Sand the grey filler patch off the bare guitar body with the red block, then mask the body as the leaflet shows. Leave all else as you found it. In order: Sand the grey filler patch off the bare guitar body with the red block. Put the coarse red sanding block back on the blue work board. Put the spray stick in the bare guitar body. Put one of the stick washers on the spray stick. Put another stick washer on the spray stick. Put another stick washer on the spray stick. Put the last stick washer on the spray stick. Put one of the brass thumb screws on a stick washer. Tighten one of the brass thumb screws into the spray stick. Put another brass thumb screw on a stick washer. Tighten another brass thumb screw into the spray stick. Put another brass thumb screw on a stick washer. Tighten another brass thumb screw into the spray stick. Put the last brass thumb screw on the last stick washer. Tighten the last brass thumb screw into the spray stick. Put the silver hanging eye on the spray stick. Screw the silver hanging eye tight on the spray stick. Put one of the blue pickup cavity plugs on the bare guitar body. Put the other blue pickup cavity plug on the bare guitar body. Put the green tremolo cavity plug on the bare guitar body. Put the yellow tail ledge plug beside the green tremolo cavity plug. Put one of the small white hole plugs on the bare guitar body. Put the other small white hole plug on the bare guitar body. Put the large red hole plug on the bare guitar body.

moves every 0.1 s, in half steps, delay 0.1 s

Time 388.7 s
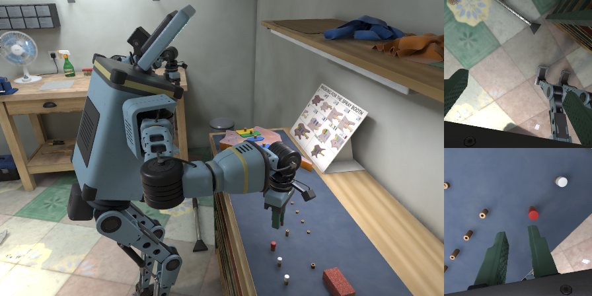C527 R537654422500600501450501414024e465599398 L431633665501600500550500413110e356594667

R503506394498498500500e488500498
R503516398e496502500
R501528418500498500500
R502536444
R502534472
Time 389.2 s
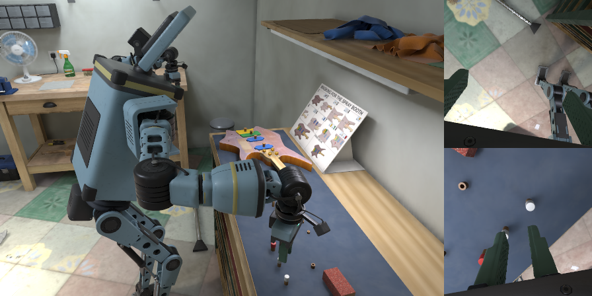C527 R537657396500600500451500413024e462599398 L431633665501600500550500413110e356595667

R502528490
R500516498
hold
hold
hold
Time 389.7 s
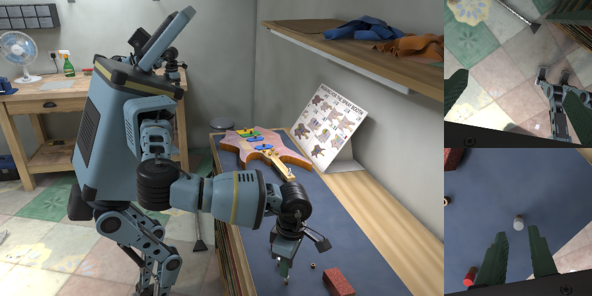C527 R537664391500600500452500413024e462599398 L431633665501600500550500413110e356595667

R504508498
R506516494
R506524494
R502526498
R500522500
R500514500
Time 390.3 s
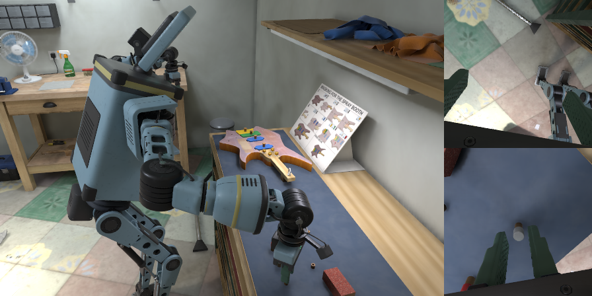C527 R538668390500600500451500413024e464600398 L431633665501600500550500413110e356595667

R500508500
hold
hold
hold
R500500500498500500476
hold
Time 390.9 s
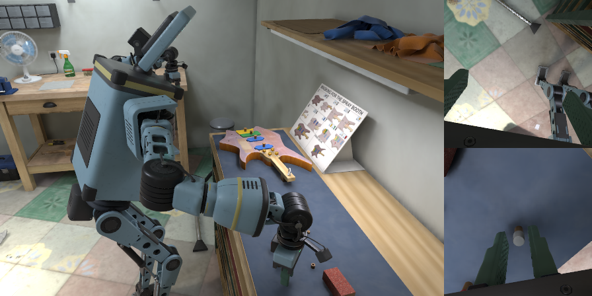C527 R538670390500600500451500413024e464600398 L431633665501600500550500413110e356595667

R500500500500500500500
R500500500
hold
hold
R500476500
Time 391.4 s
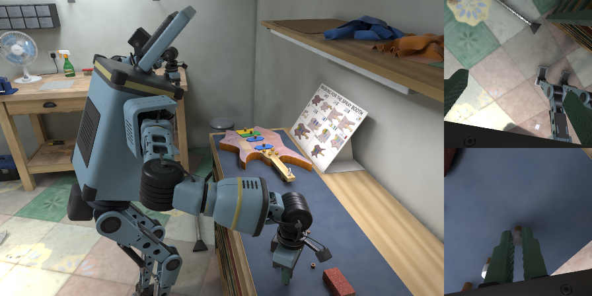C527 R538670390500600500451500413011e464600398 L431633665501600500550500413110e356595667

R500452506
R500442538500498500500e488498498
R499448572500494500500e492500498
R499466596500492500500e502498500
R499486608500490500500e510498502
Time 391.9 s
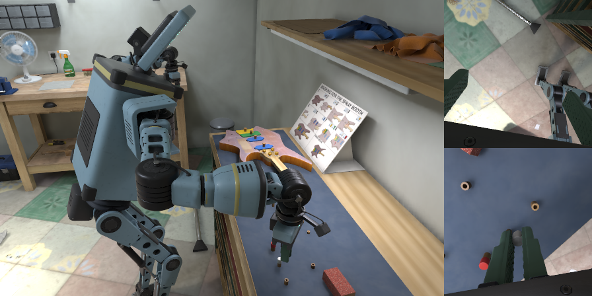C527 R538658400500600499454500411011e462599398 L431633665501600500550500413110e356594667

R499496612502490500500e520502504
R499498612502490500500e524502504
R497500612500490500500e536500508
R497502614500490502500e542500510
R495502612502490502500e548502514
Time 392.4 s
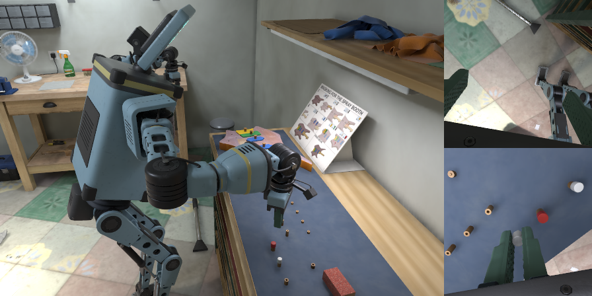C527 R538657427501600499461500408011e468599399 L431633665501600500550500413110e356594667

R495500612502490500500e552504516
R493498612500490500500
R493498612500490500500
R491502612502490500500
R491500612502492500500
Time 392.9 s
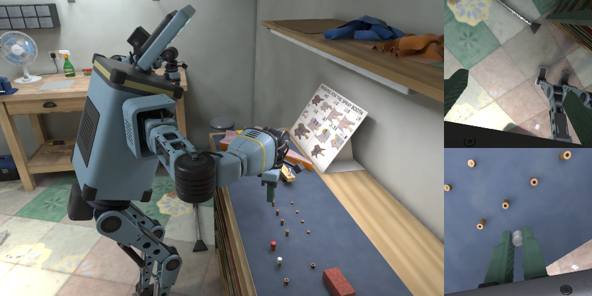C527 R536657458500600499470499405011e483599404 L431633665501600500550500413110e356594667

R491500612500492500500
R489500612500490500500
R487500612502490500500
R487498612502490500500
R485498612500490500500e575500581
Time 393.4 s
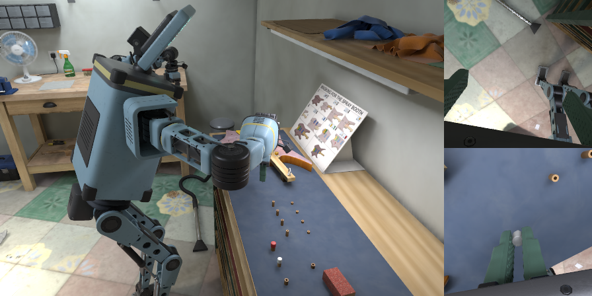C527 R534657491500600500480500402011e504600418 L431633665501600500550500413110e356594667

R485500612500490500500
R485498612502490500500
R483500612502490500500
R481500612502490500500e549500600
R479500612500490500500e543498606
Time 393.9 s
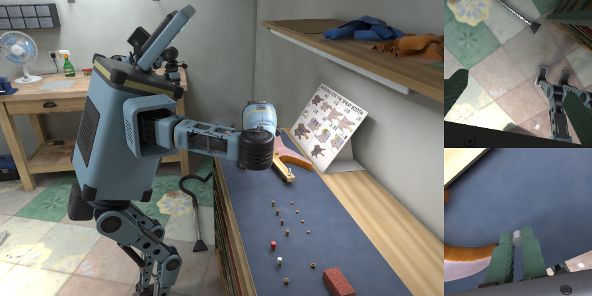C527 R530657521500600500489500401011e522601443 L431633665501600500550500413110e356594667

R479498610500492500500e535498608
R477500610502492500500e525502608
R477498610502492498500e517502608
R477498610502492498500e509500610
R475500610500490500500e501502610
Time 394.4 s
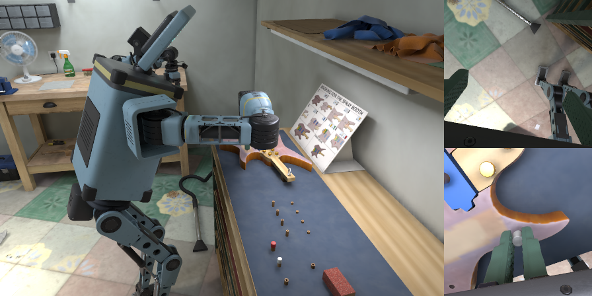C527 R524657551500600500497500400011e531601473 L431633665501600500550500413110e356594667

R475498610500490500500e491500612
R473500608500490500500e485500606
R473500606502488500500e479500600
R477502590502490500500e475502590
R483498574502494500500e475498570
